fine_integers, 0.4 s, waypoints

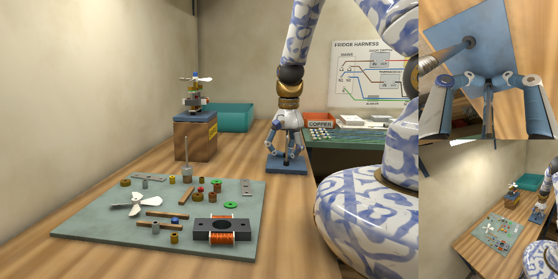R 336 -341 19, 0 -1 -100, 76 -65 1, 14, tips 0 -15 132, 13 8 132, -13 8 132. Base. Camera 211 558 290, 37 -90 -24, -92 -38 -1
33556,-34099,1871,28482,13030,14,1407,0,-1483,13230,1347,790,13215,-1259,753,13249,0,0,0

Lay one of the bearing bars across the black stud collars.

33620,-33605,11897,28433,13163,-20,3926,0,-2798,13318,2423,1433,13244,-2437,1396,13279,-1,6,0
